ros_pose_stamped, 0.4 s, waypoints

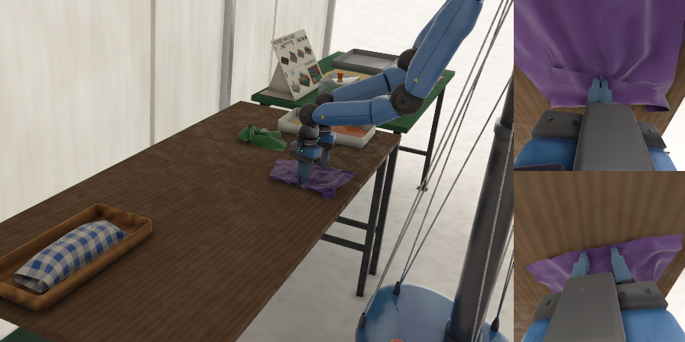R 485 19 813, 0 0 -100, -100 -7 0, 42. L 489 170 814, 0 -1 -100, -95 32 -1, 2. Base. Camera -43 1965 1632, 33 -86 -40, -92 -39 7
right_pose: {position: {x: 0.4853, y: 0.0193, z: 0.8133}, orientation: {x: -0.733, y: 0.681, z: -0.002, w: 0.001}}
right_gripper: {position: 0.0418}
left_pose: {position: {x: 0.4886, y: 0.1698, z: 0.8137}, orientation: {x: -0.581, y: 0.814, z: -0.003, w: 0.000}}
left_gripper: {position: 0.0021}
base: {forward: 0.0000, left: 0.0000, turn_left: 0.000}

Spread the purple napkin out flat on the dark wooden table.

right_pose: {position: {x: 0.4846, y: 0.0187, z: 0.8109}, orientation: {x: -0.732, y: 0.681, z: -0.001, w: 0.000}}
right_gripper: {position: 0.0419}
left_pose: {position: {x: 0.4896, y: 0.1768, z: 0.8332}, orientation: {x: -0.594, y: 0.803, z: -0.043, w: -0.034}}
left_gripper: {position: 0.0008}
base: {forward: 0.0000, left: -0.0001, turn_left: 0.000}
